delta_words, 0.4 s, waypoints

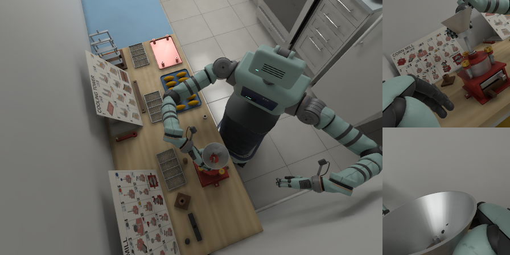R 72 811 192, 86 50 8, 9 1 -100, 43, tips 12 10 105, 18 67 105, 4 63 105. L 373 867 115, -32 91 28, 93 24 28, 33, tips 13 -16 104, 18 -62 105, 3 -62 105. Base. Camera 1047, -3 92 39, 100 3 0

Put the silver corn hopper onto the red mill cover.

R down 53 tipaway 0 close 15t502523496i500486498m500491498 L right 0 close 1t500500500i500500500m500500500 B500500500
